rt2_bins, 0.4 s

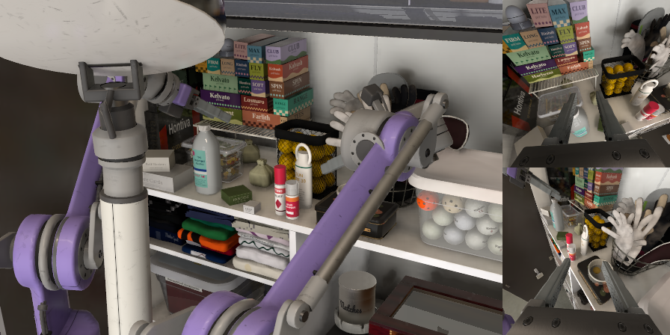R 429 -33 1383, 48 72 -50, 83 -56 0, 61. L 485 287 1414, 82 -17 -55, -20 -98 0, 37. Camera -497 -502 1779, 76 55 -36, 57 -82 -4

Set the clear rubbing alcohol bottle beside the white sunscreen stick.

0 128 128 128 128 128 128 60 110 155 126 125 118 118 138
